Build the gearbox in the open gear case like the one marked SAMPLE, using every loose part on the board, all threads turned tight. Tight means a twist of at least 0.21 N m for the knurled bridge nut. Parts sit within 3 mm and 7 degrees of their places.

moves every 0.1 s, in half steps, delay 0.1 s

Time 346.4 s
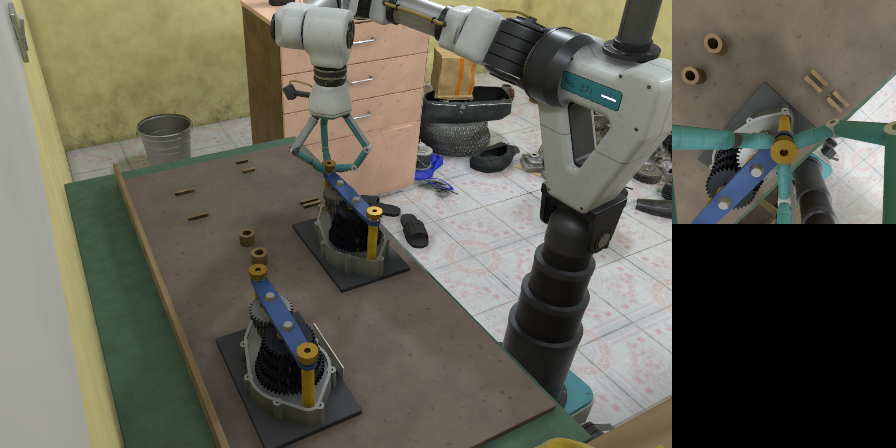C536 R500654497500600500588500548022t500483666i515509666m485509666e516583584

R504496498500638500500
R504496498500638500500
R504496498500638500500e502500500
R504496498500638500500
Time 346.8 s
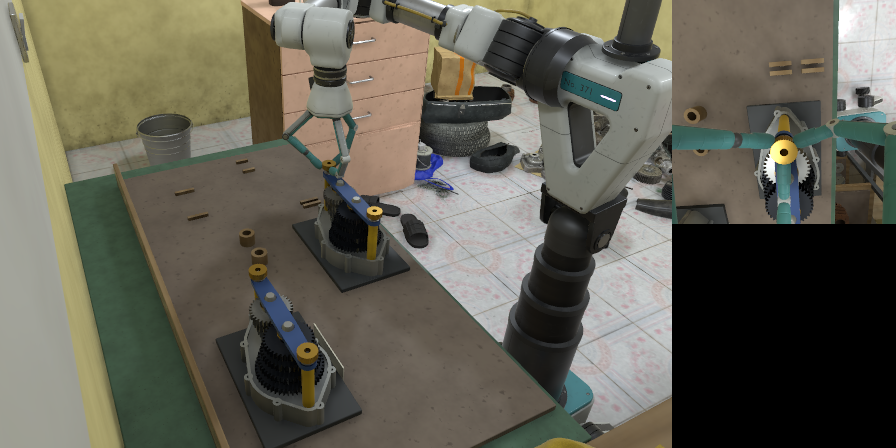C536 R500653497500600500595500470022t500482666i515509666m485509666e516583584

R504496498500640500500
R504496498500640500500e504498504
R504496500500638500500
R504496498500630500500
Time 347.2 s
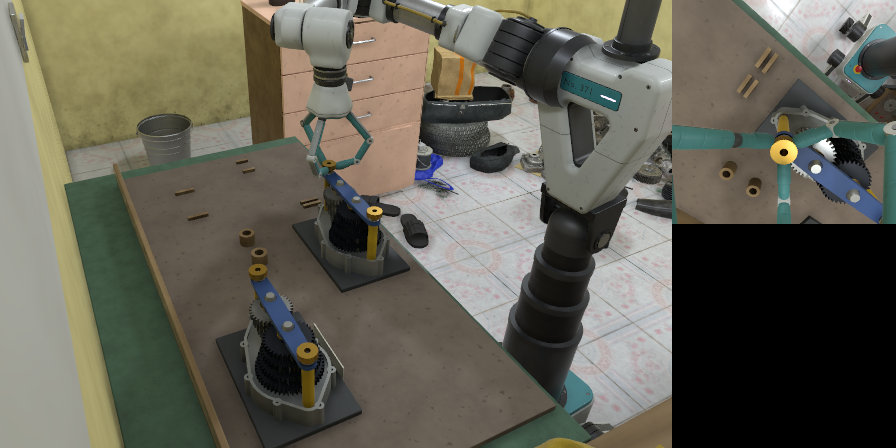C536 R500653497500600500544500410022t500482666i515509666m485509666e516582584

R504498498500594500500
hold
hold
hold
